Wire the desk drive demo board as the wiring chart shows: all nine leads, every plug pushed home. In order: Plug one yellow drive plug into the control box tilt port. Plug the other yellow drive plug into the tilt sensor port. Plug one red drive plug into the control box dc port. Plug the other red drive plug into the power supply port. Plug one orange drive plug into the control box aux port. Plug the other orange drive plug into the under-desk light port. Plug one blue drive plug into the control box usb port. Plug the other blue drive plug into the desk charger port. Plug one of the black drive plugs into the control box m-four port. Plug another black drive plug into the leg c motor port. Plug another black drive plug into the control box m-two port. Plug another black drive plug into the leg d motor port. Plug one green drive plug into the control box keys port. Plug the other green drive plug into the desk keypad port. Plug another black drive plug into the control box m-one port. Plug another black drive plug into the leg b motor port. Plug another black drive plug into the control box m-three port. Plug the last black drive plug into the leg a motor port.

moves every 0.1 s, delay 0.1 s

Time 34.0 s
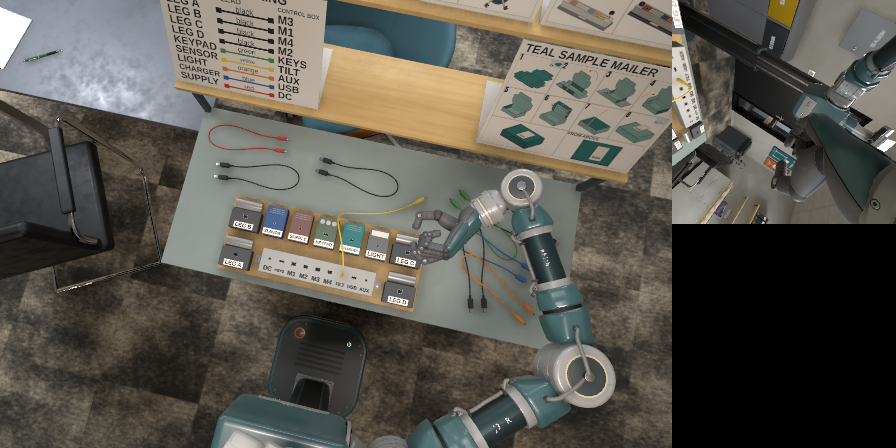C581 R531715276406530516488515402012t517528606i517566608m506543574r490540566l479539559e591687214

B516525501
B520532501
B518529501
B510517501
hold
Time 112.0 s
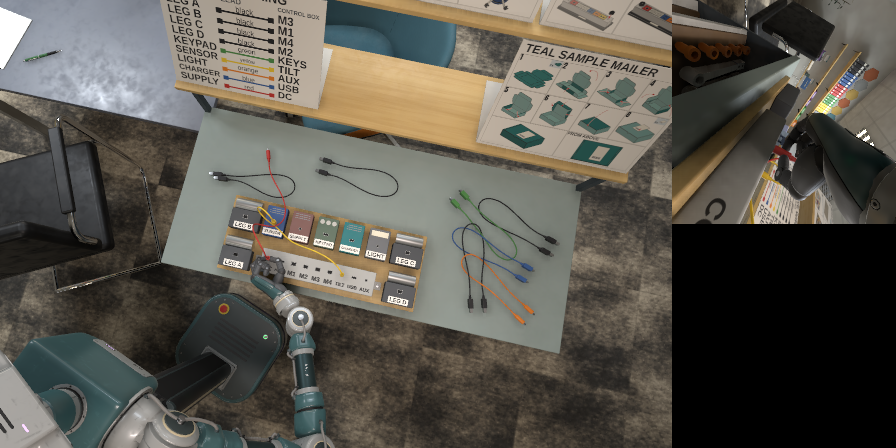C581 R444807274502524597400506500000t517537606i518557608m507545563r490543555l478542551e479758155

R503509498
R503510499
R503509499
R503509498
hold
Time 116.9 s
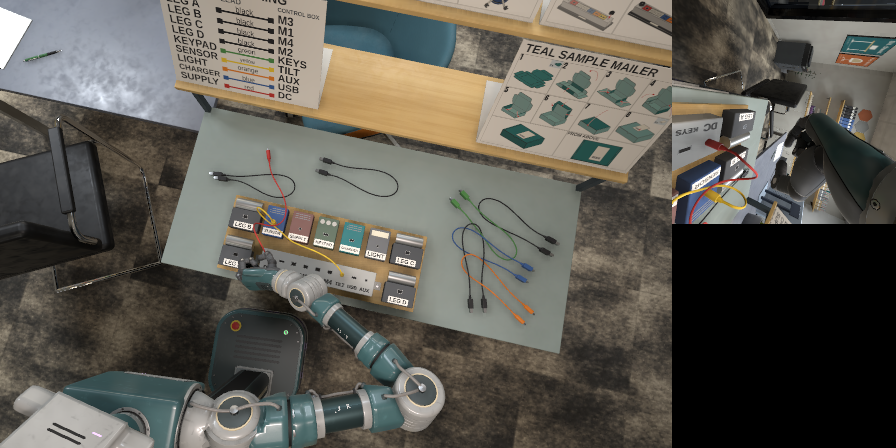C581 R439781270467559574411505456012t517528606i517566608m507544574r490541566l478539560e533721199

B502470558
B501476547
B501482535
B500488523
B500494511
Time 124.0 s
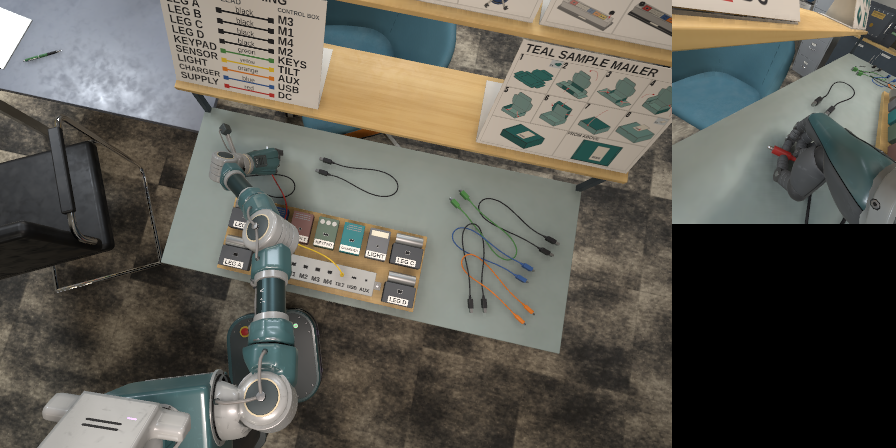C581 R441824354496595532599499515000t518536605i519556607m507544568r490541560l479540555e457735277

Rt501510495i502490494m500500497l500501498
Rm500500497r500501497l500501498
Rl500501498
Rm500501498r500501499
hold
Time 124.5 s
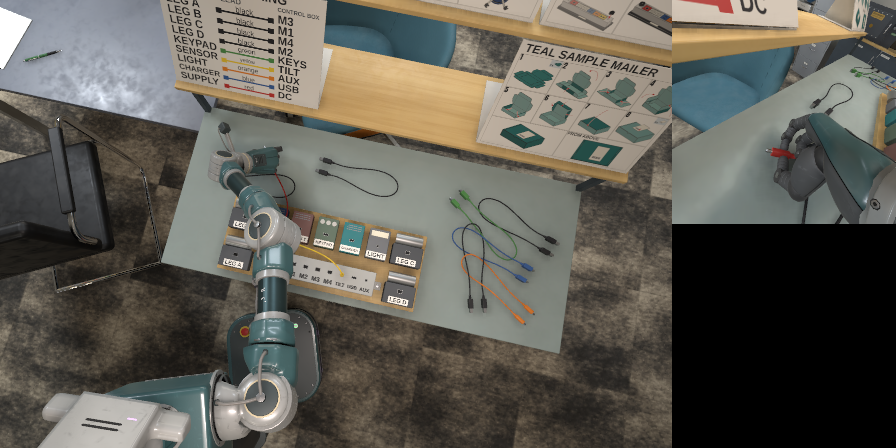C581 R440822354496595532599499515000t517535606i522555608m507544563r490542556l478541551e459733278

R500495497
R500478491499502500500
R500460485496505500500
R498452479490514499500t503512493i499489493r499501500
R497454473483523499500t503515491i499487491
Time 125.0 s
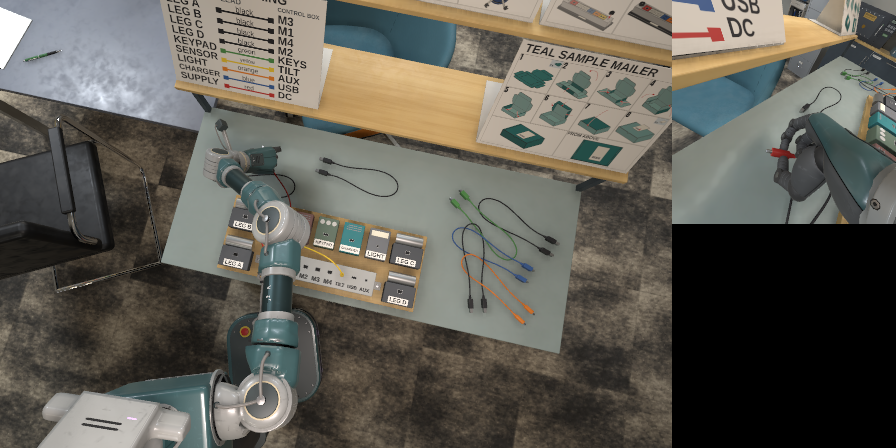C581 R441814351497595530599500512000t517535606i522555608m507545562r490542556l478541551e464727280

R494460469479527501500t504517490i502485490
R496465468479527503500t503519489i504483489
R500470468479527504500t503521487i504481487
R504473470480528506500t503523485i505480485
R507477472480528508500
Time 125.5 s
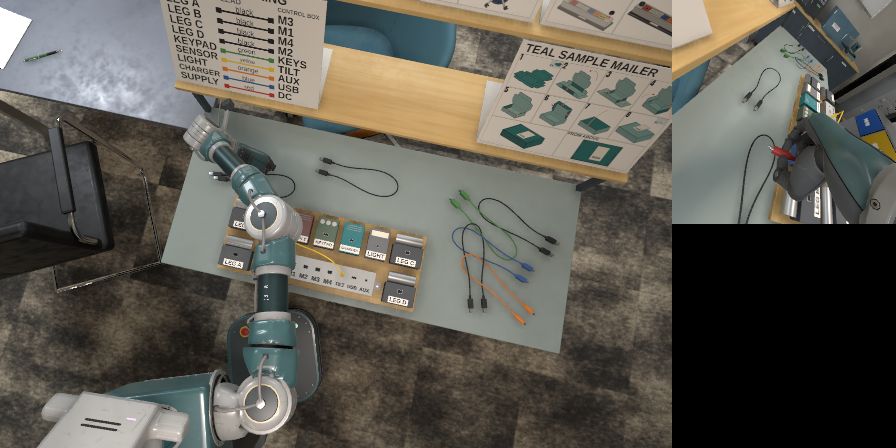C581 R440793334499600495593499463000t519535606i519556607m507545562r490543556l478541551e461719282

R509480474481527510500e508497500
R511484474482527512500i505479485e516491501
R513486475484528513500e526489500
R515491475485528515500
R516496475487528516500
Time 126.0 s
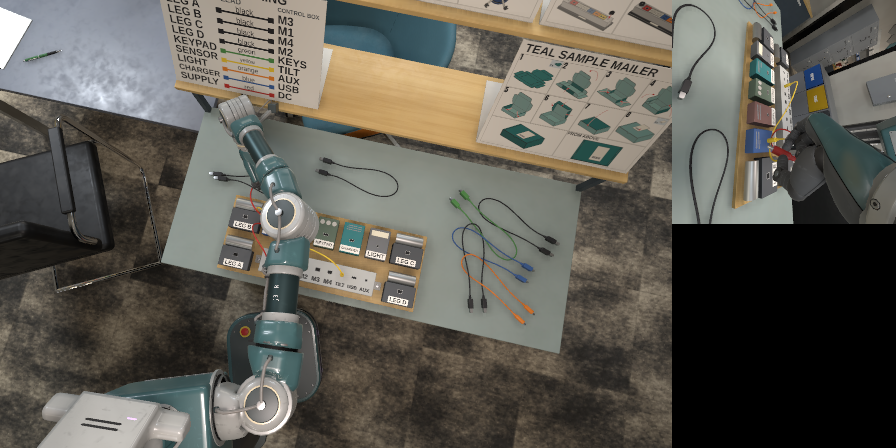C581 R444784320471592472565498424000t519536606i519556608m507545562r490543556l478541551e470715282

R517501476488528518500
R517503478490528519500
R518506479492528519500
R519507479494528520500
R520508478496528521500
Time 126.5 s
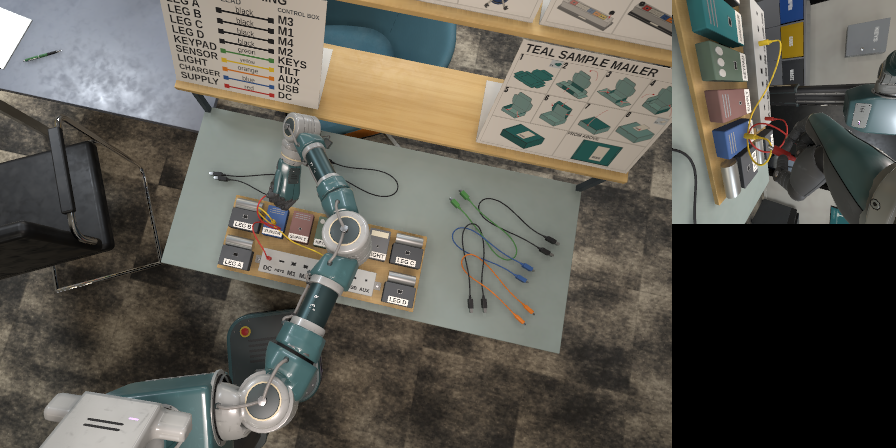C581 R452785310432571482522497402000t519536606i519556608m507545562r490543556l478541551e499721273

R522509476498527520500
R523514469499524518500e550510452
R521520464500520515500e541507455
R514528472501512509500
R506530486
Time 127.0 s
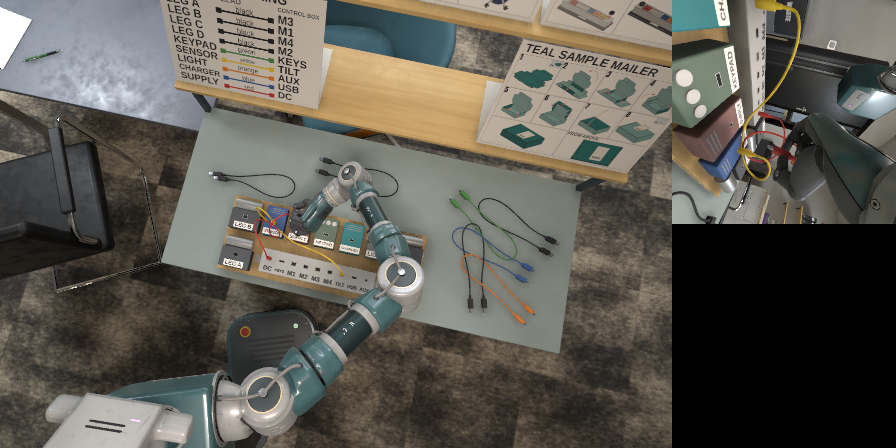C581 R462791296413547514482495402000t519536606i519556608m507545562r490543556l478541551e526727250

R500520496t503520486i505481486r500500499
R499508498t502517489i503484489l500501500
Rt502512493i503488493r500501499l500501499
Rt501509495i502490495
hold
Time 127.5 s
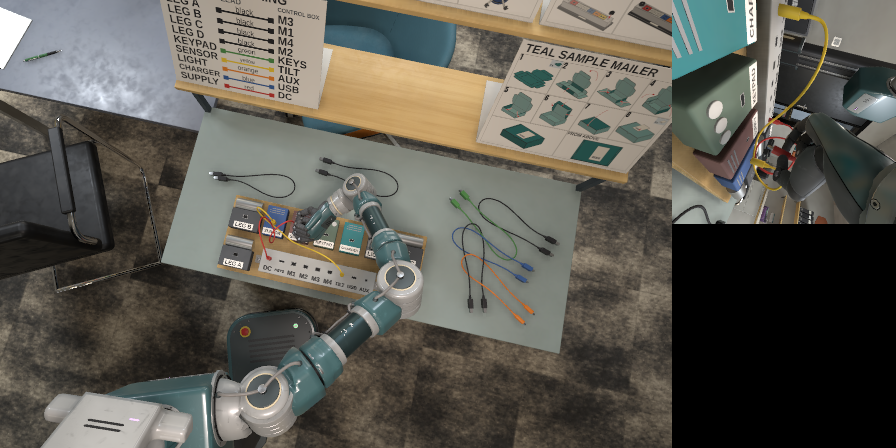C581 R463798294412546515481495402000t519535606i519556608m507545562r490543555l478542550e526730248

Ri502490494l501500501
hold
hold
R499499499
R499500499
R499506499501500500500
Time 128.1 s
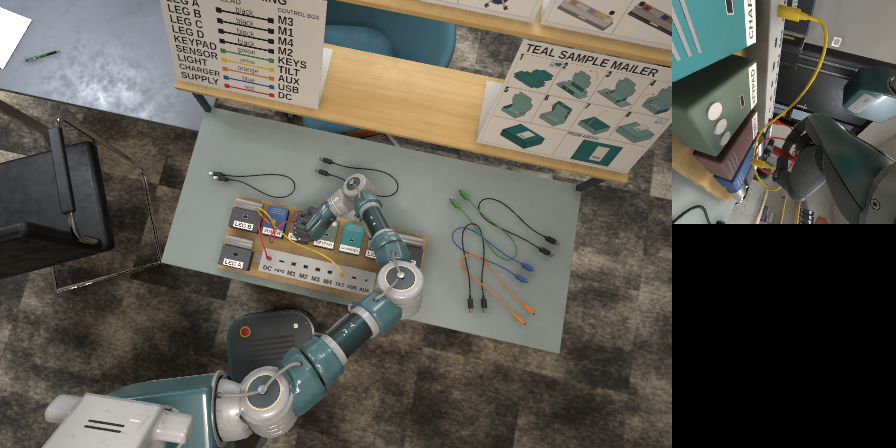C581 R463798294412546515481495402000t519535606i519556608m507545562r490544555l478542551e527730248

R500512498503500500500
R500514497504500500500
R501513498503500500500
R500510498
R499508498
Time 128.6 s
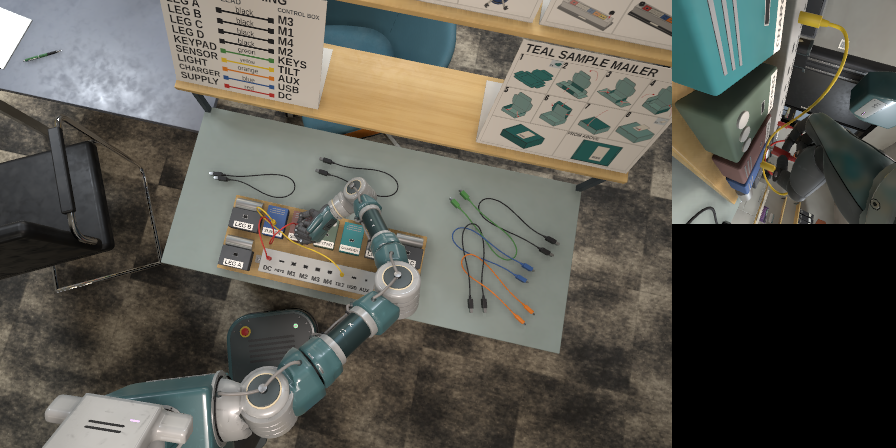C581 R464804294412545517481499402000t519535606i519556608m507545562r490544555l478542551e525733248

R499507499
R499506499
R499503499t500512495i502488494r500499500
Rt500513494i502487493
Rt501515492i502485490
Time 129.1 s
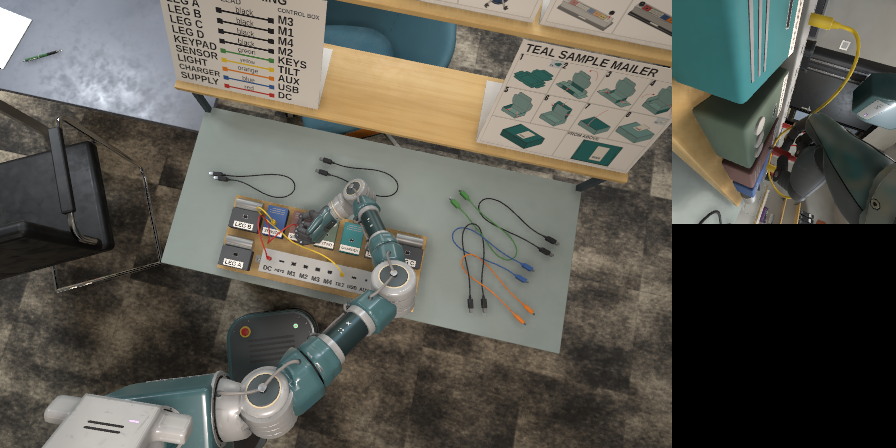C581 R463807294412544517481499402000t518535606i521556609m507545562r490543556l478542551e524735249

Rt502517490i501482487
Rt502520487i502479485
Rt503522486i504478484
Rt503524484i505477482
hold
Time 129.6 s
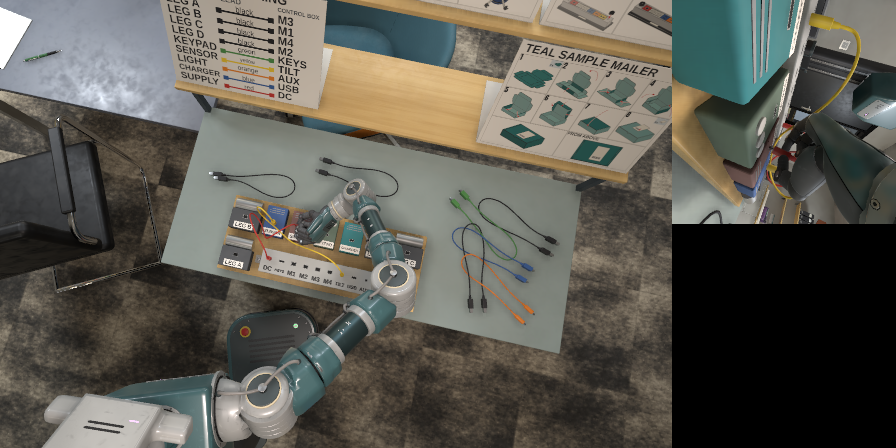C581 R463807294412545517481499402000t518536606i519556608m507545562r490543556l478542551e524735249

R500497499
R500493499
R500487499t503521486i505479484
R499484499t503517489i504482488m500501499r500501499l500500499
R499482499t502513493i503486492r500501498
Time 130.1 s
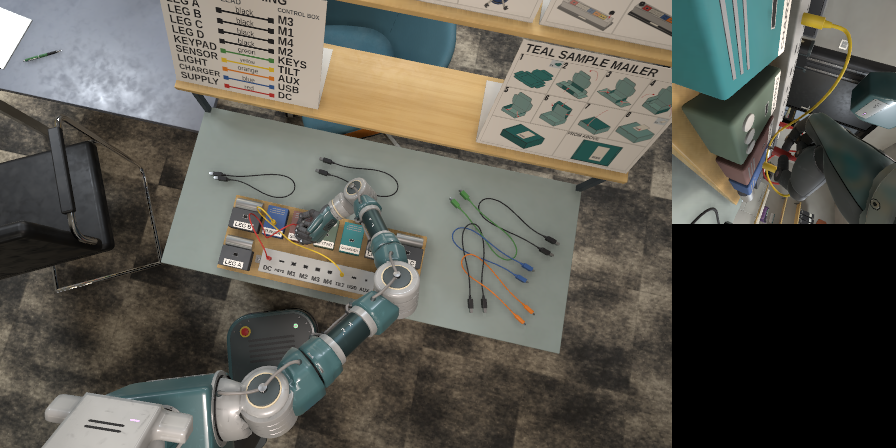C581 R464804294412545517481499402000t518536606i519556608m507545562r490543556l478542551e525733248

R499483498t501511494i502488493r500501499
R499487499
R499494499m500499501r500500501l500500501
hold
hold
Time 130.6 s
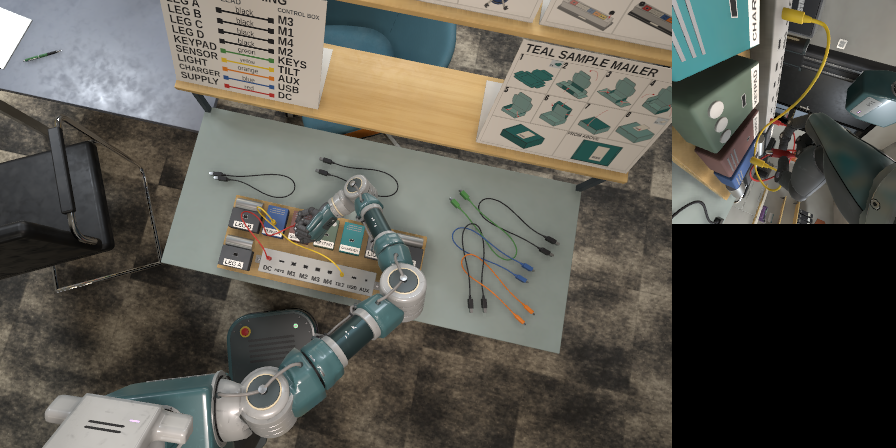C581 R464798294412545517481500402000t516535607i524555608m507546561r490544555l478542550e528730247

Rt503513493i497489493
hold
R498500498
Rt504512493
hold
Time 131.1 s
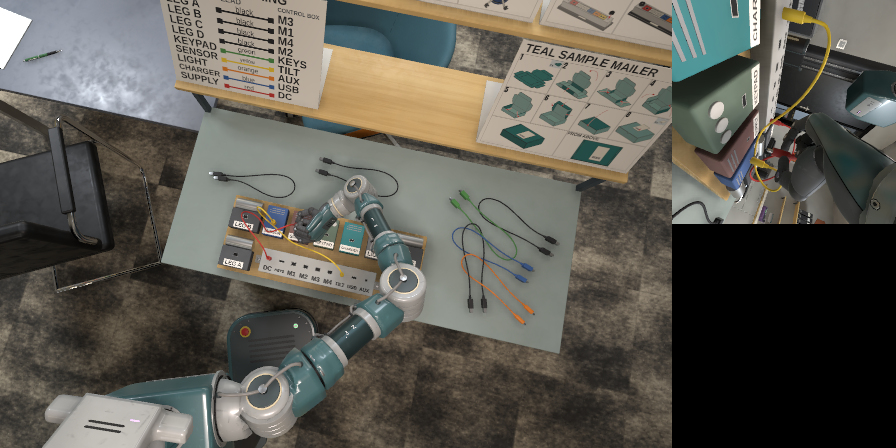C581 R463798294412545517481499402000t516535607i520556608m507545562r490544556l478542551e528730247

R499499498
hold
hold
R499504499498500501500
R499510499495501502500
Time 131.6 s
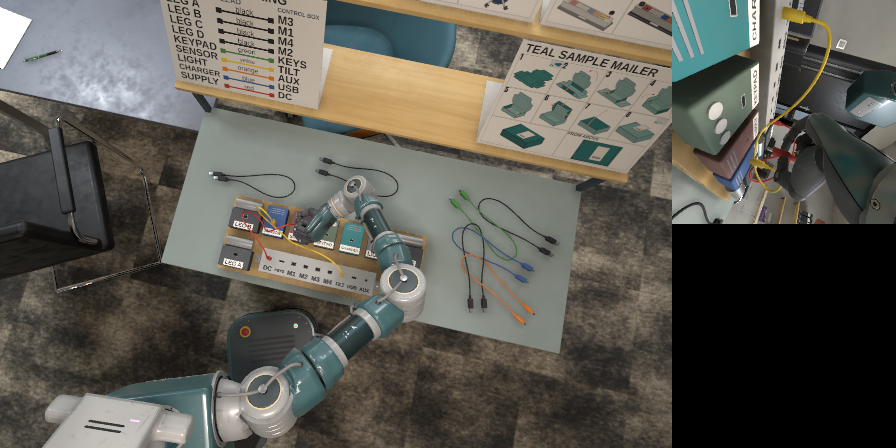C581 R463798294412545517481499402000t517535606i520556608m507545562r490544556l478542551e528730247

R499514499493501502500
R499514499493501501500
R499512499495501501500
R499509499
R499507498
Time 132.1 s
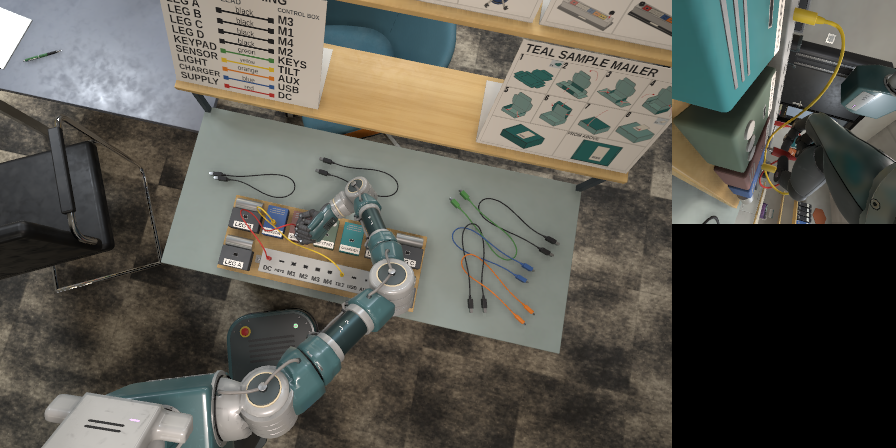C581 R463805294411544514480489403000t517535606i520556608m507545562r490544556l478542551e523736250

R499506498
R499504499t504513493i501489494
R499502499
Rt504515491i502487492
R500501498500500499500t504517490i503485491
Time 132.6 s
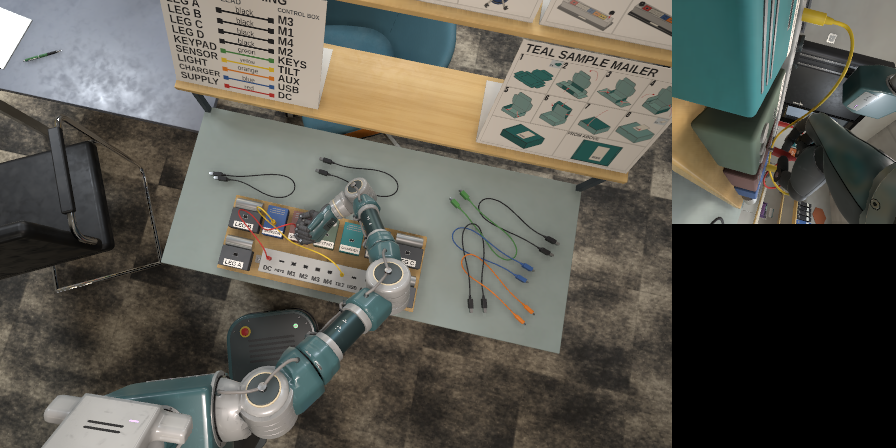C581 R463807294411543514479489403000t517535606i519556608m507545562r490544556l478542551e521737250

Rt504520488i504483489
Rt505523485i505480486
R501501497501500503500t505525483i505478484
R502502497502500508500t505525482
R503502496502500511500
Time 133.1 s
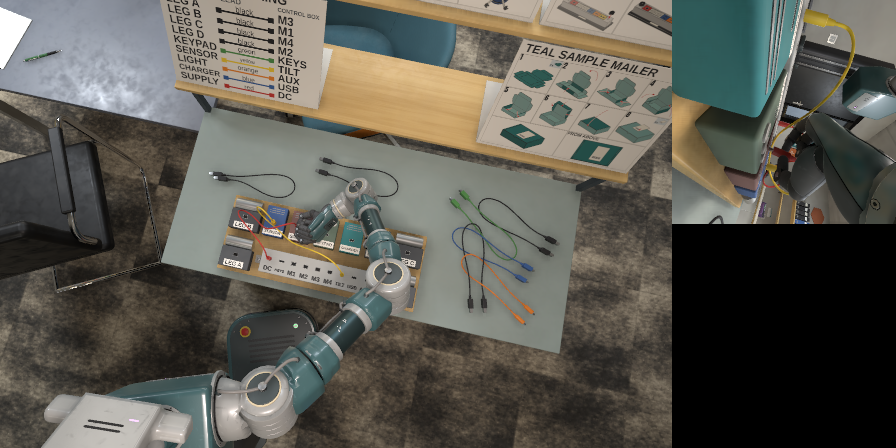C581 R464807294410541514480489403000t518535606i519555608m507545562r490544556l478542551e521738250

R504503496501500512500
R503503497501500508500i505478483
R501503497
R500503498500500501500
R500504498
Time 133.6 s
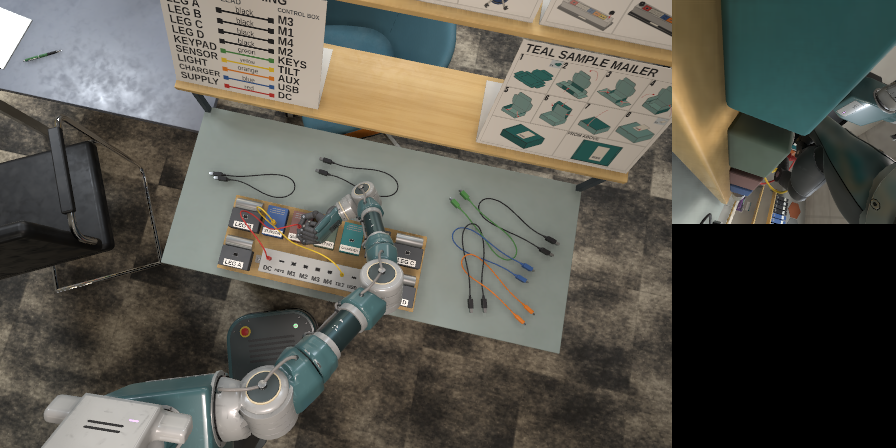C581 R465807294405528515481489402000t517536606i519555608m507545562r490544556l478542551e518742250

R500505499
R500505499
R500506499
R501507499
R501508500
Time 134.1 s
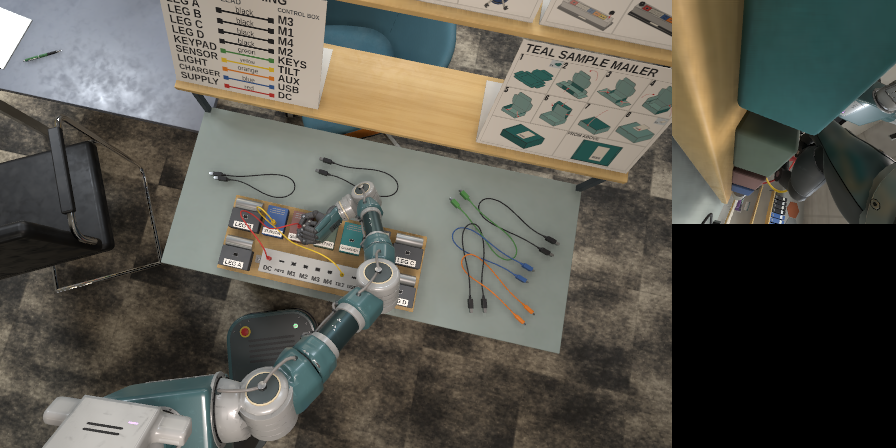C581 R465808295405527515481489402000t517536606i518556609m507545562r490544556l478542551e516744251

R501509500t505523484i506477482
R501510500
R500511499
R500508500
R500508500
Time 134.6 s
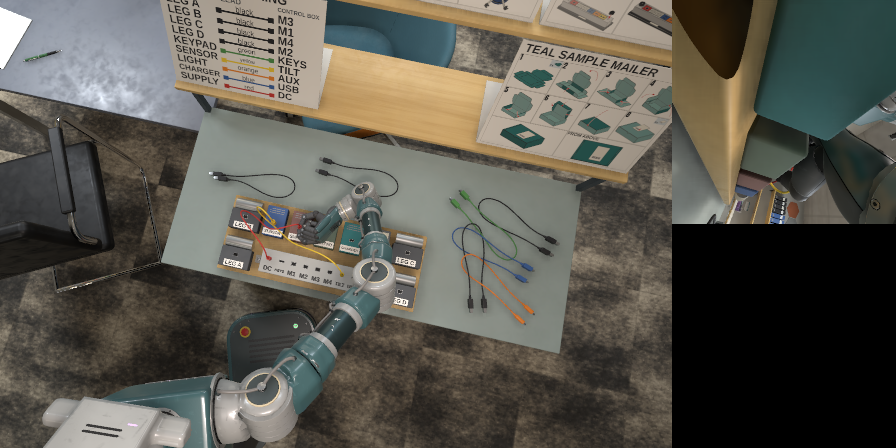C581 R465809295405527515482488402000t515537605i518557609m507545562r490544556l478542551e514745252

hold
hold
R500503499t506521487i505478484
R499499498t503510495i503489494
R498498498t500500499i500499500
R499498499t500499500i499501500
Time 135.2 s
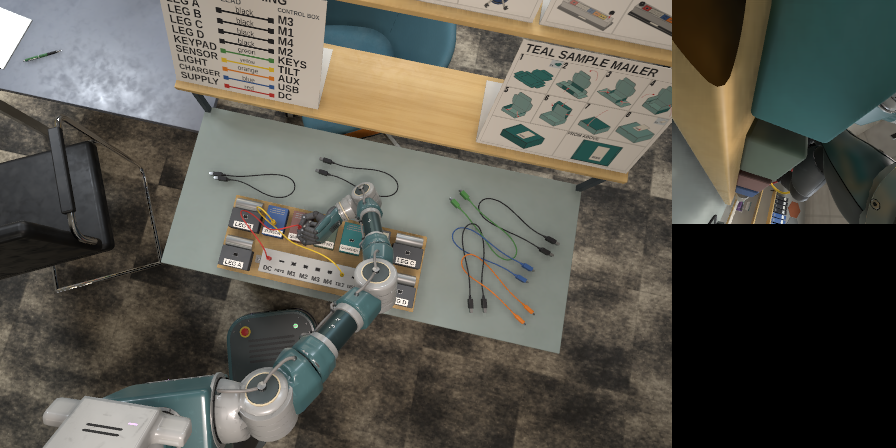C581 R465809294405527515481488402000t514537606i519556609m507545562r490544556l478542551e516744251

R504498498501500501500t499498500
R509496497t500498500i499501499e502496501
R515494495500500497500t500496500i499503499
R520492494499500494500t501493501i498508499m500499505r500498503l500499501
R528490493498500489500t502495501m500498507r500496504l500498503
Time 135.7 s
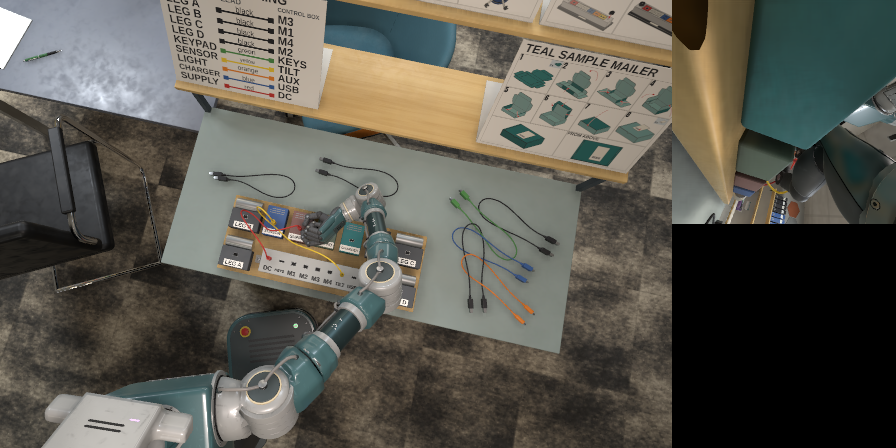C581 R468808294405528515481489402004t514533605i519559609m507545562r490544556l478542551e518742250

R533487492497500485500i499504499m500498508r500499504l501498504
R535483493497500483500t502499500m499500506r500499503l501498506
R533480492496500482500m499501505
R527476493496500481500t501500500r500500502l500500503
R520470495497500482500r500500502l501500502
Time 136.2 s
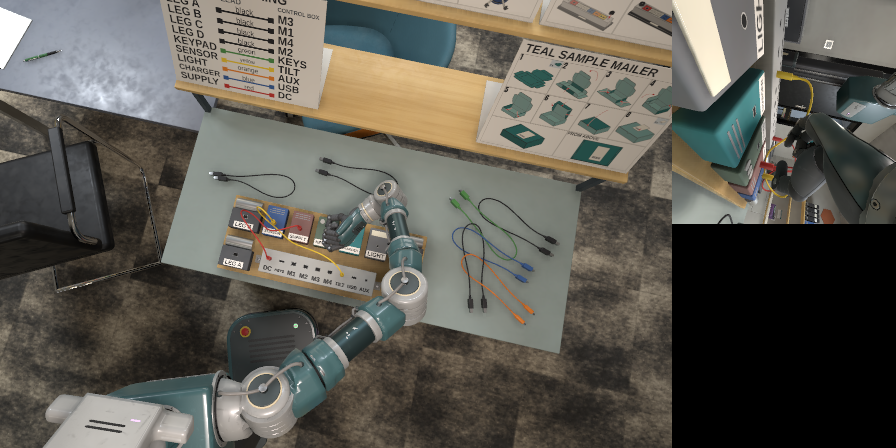C581 R486802290416552513478489403012t517528606i517566608m506543573r490541561l478539557e530729244

R511466497498499488500r500500502
R504464498i500499500r500500502
R500466499r500500502l500500501
R499471499r500500502
R498482499
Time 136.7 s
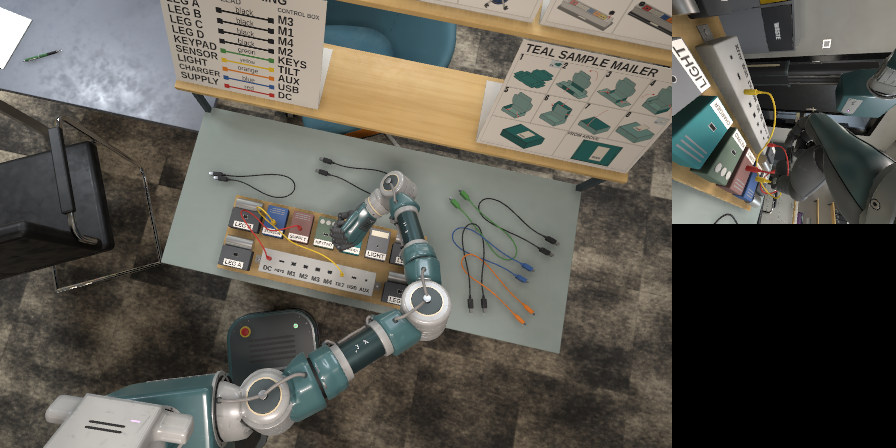C581 R492786289426567511476490403012t517528606i517566608m506544574r490541564l479539559e537718238

hold
hold
hold
hold
R499499498
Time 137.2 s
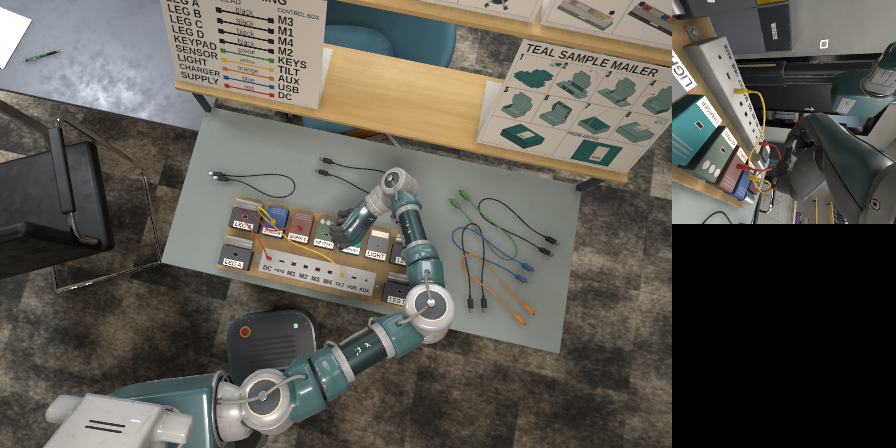C581 R492781289426566511476490403012t517528606i517566608m506544574r490541565l479539560e538716237

B498497497
B495490491
B490482485
B486475479
B482469474
B479464470
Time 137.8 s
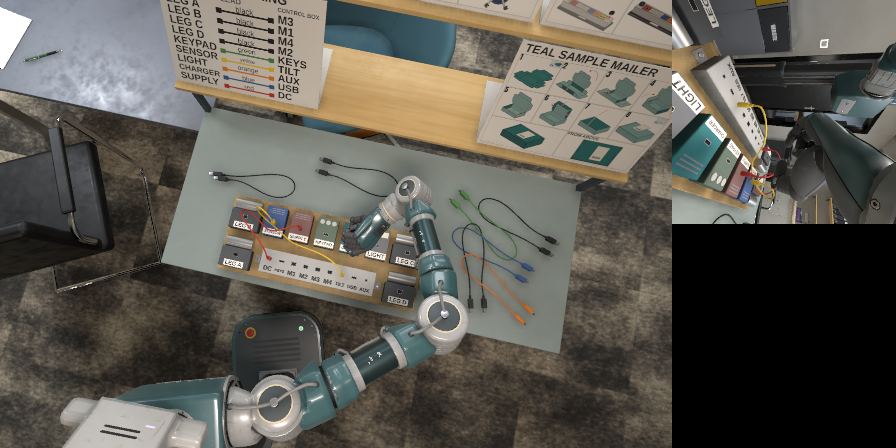C581 R500781285426567513474490404012t517528606i517566608m506544574r490541565l479539560e547716229

B476460467
B474457464
B474455462
B473455461
B474456462
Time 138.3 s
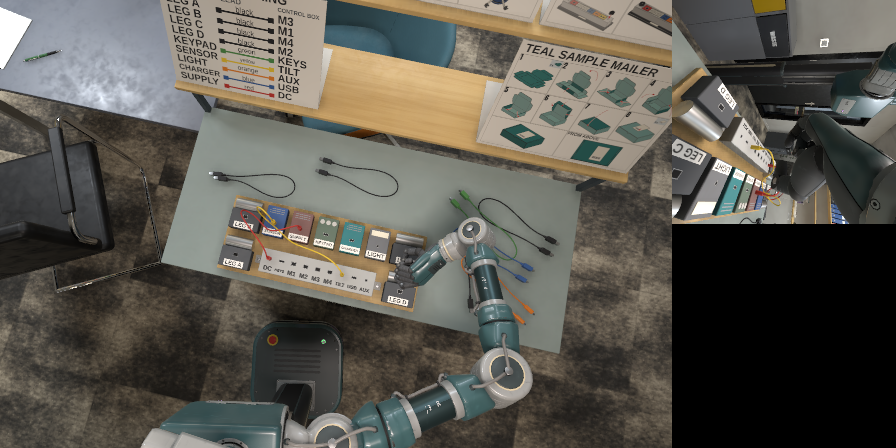C581 R533781265428566521463489408012t517528606i517566608m506544574r490541565l479539560e574716203

B474457464
B477460467
B479464470
B482470474
B486476479
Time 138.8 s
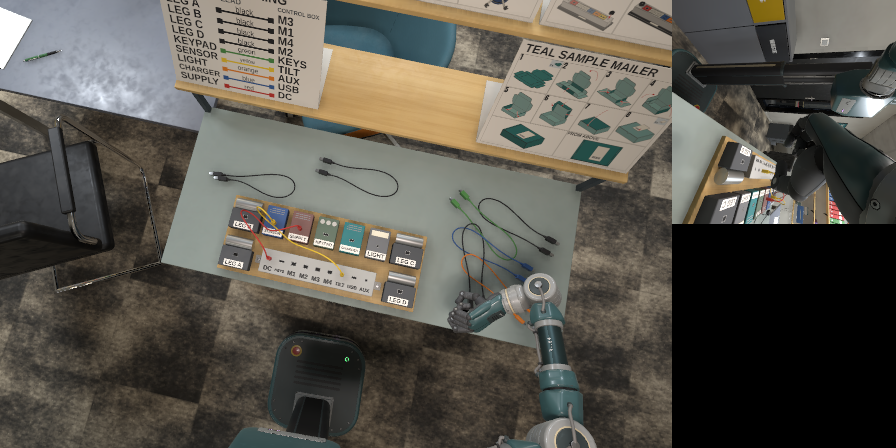C581 R570781236432566532450490414012t517528606i517566608m506544574r490541565l479539560e599716173

B490482485
B494489491
hold
hold
hold
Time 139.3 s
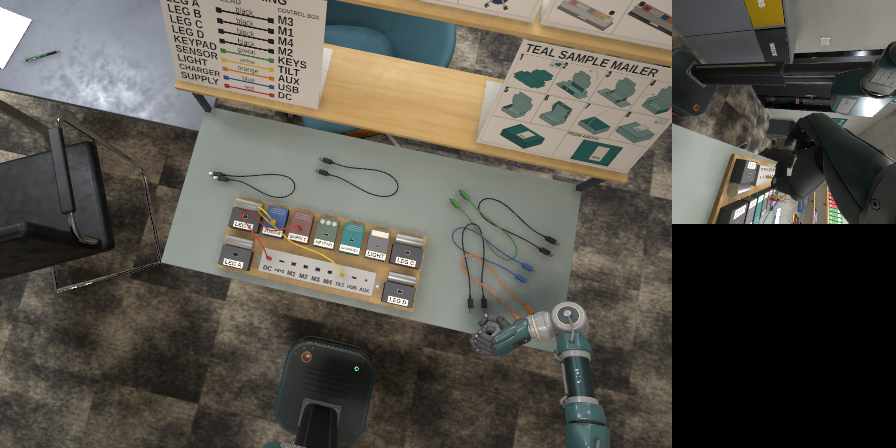C581 R582781225434566535446490417012t517528606i517566608m506544574r490541565l479539560e607716161

hold
hold
hold
hold
hold
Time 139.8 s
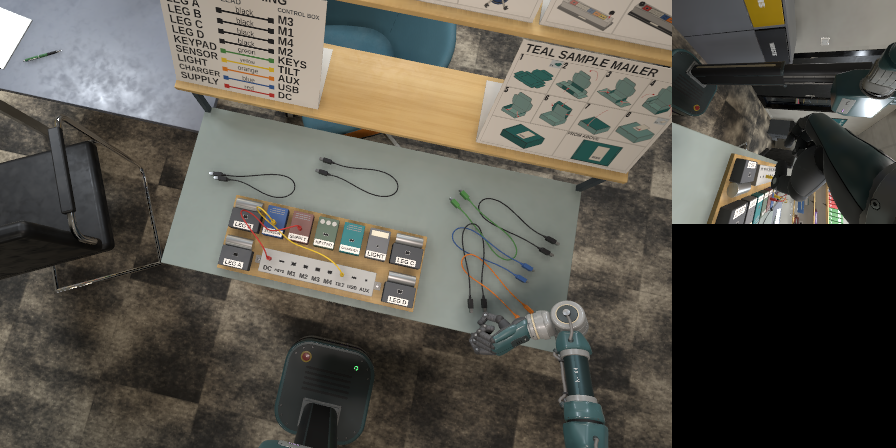C581 R581781226434566535446490417012t517528606i517566608m506544574r490541565l479539560e607716161

R517498502497501492500
R535497505494501483500
R545496507491502476500
R544497507490502471500
R541497507489502469500
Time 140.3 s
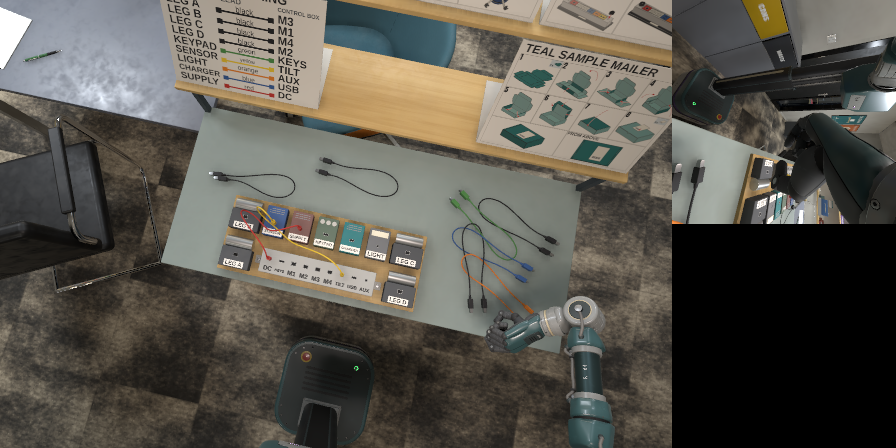C581 R594781227449581530443494418012t517528606i517566608m506544574r490541565l479539560e607714164

R538499506489502468500
R536506506488502468500
R534514506488503468500
R527528505488503469500
R519540504489502469500
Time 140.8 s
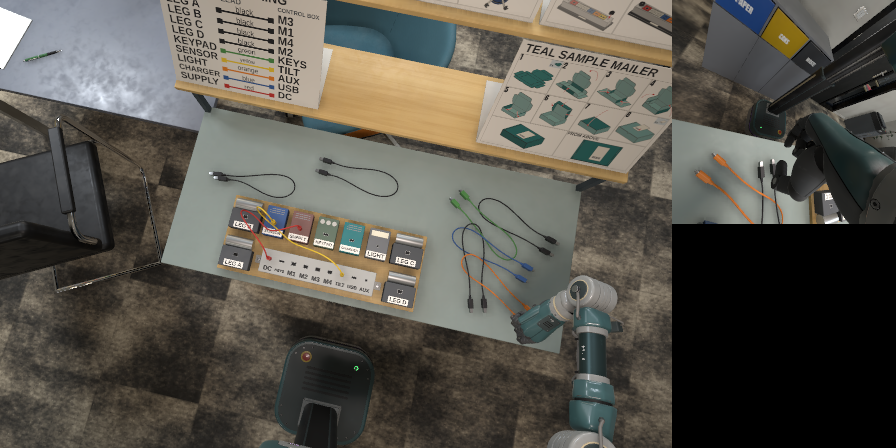C581 R617784230500599512441510420012t517528606i517566608m506544574r490541565l479539560e605712174

R509551502491501474500e485516531
R501554501493501481500e482521529
R498549499497501489500e485526523
R498539498
R499521498
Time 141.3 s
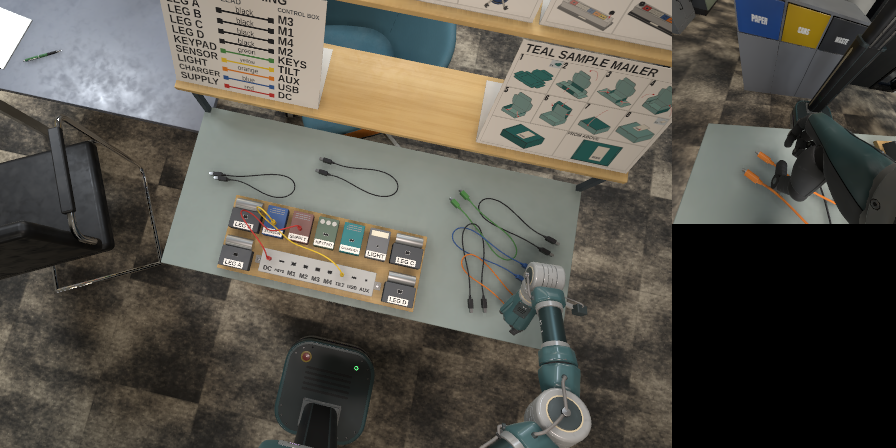C581 R623809232538592497445520419012t517528606i517566608m506544574r490541565l479539560e598721188

R498506499500499500500
hold
hold
hold
hold
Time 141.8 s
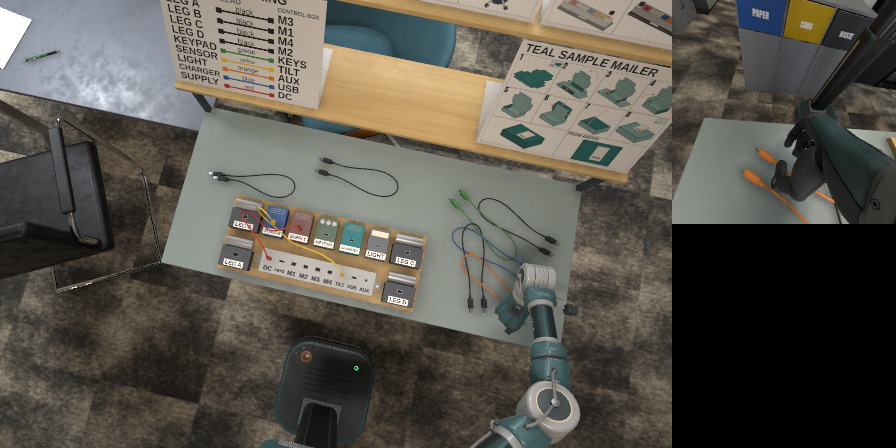C581 R623814231539592497445521419012t517528606i517566608m506544574r490541565l479539560e596724189

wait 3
R507510497500501499500
R514522494
R512527495499501499500
R504524497
R499516499
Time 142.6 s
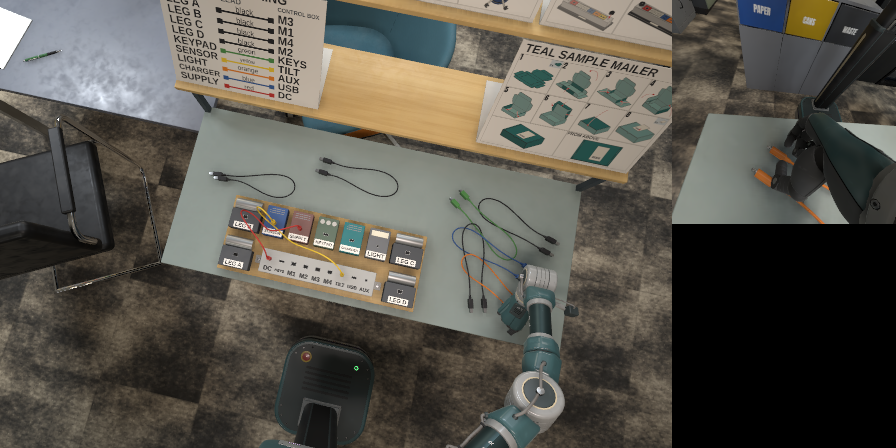C581 R628823230539592496444520420012t517528606i517566608m506544574r490541565l479539560e592730193

R499508498
R499502498
hold
hold
Rt500505500i500496501
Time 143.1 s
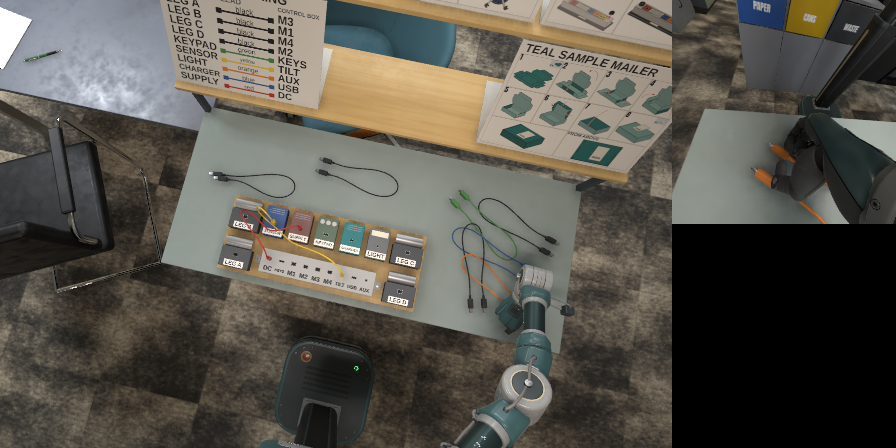C581 R628826230539592496444520420011t517528606i518565607m506544574r490541565l479539560e589734195

hold
hold
Rt500502500i500495500
hold
Rt500502500i500495500
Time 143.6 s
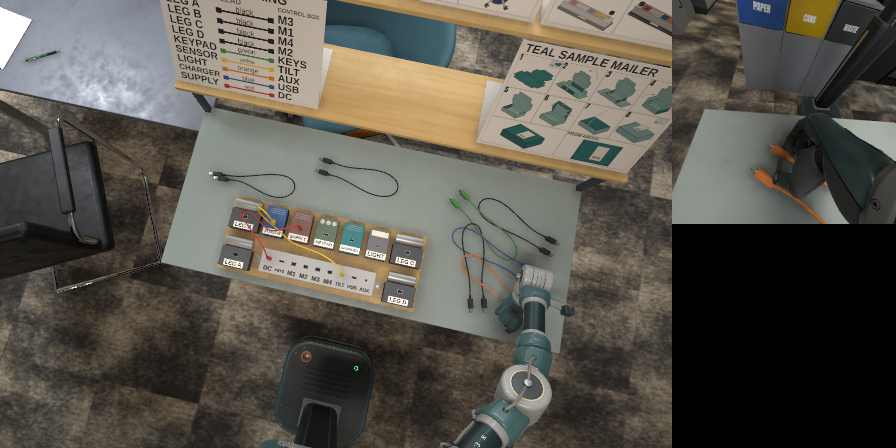C581 R628826230539592495444520420004t517533607i518561608m506544574r490541565l479539560e589734195

Rt500502500i500495500
Rt500503500
Rt501502498i501496498
Rt502512492i503488492m500500498r500500498l500500498
Rt503520487i504481486m500500497r500500497l501500497
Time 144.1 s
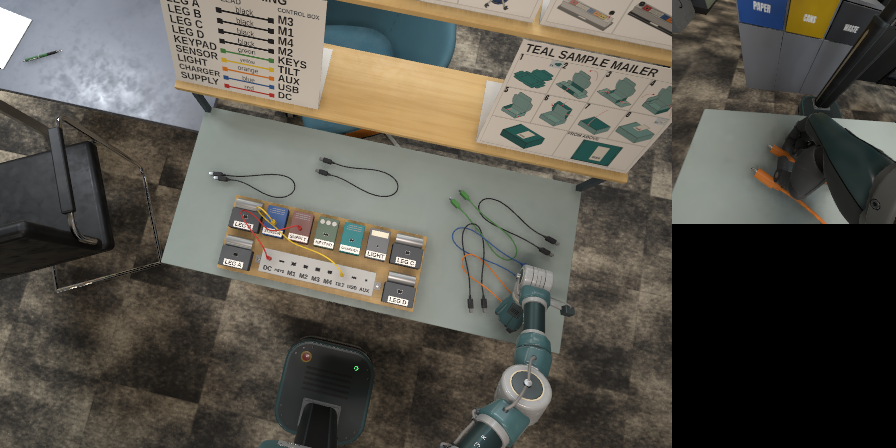C581 R628826230539592496444520420001t517535606i519557608m506544574r490541565l479539560e589734195

Rt503522485i503480484
R498497498t504523485i501478484m500500497r500500497l501501497
R497495499t504523484m500500497r500500497
R498490500m500500497l500500498
R499483499t504520487i504481486m501500497r500500497l500500498
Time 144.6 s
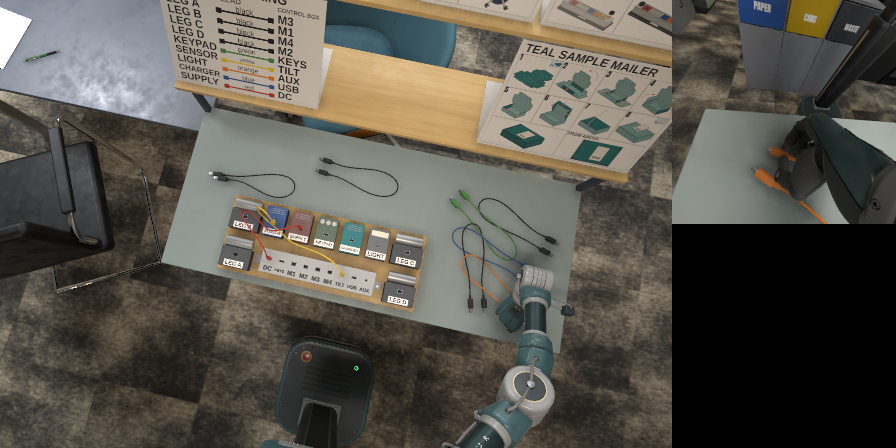C581 R628826230540592496444520419000t517536606i519557608m506544569r490541561l479540555e590733195

R499483498t503515491i503485489m501500497l500500498
R498490498t502510495i502489493m500500497r500501497l500501498
Rm500500497l500501498
Rm500500497l500501498
Rm500501498r499501499
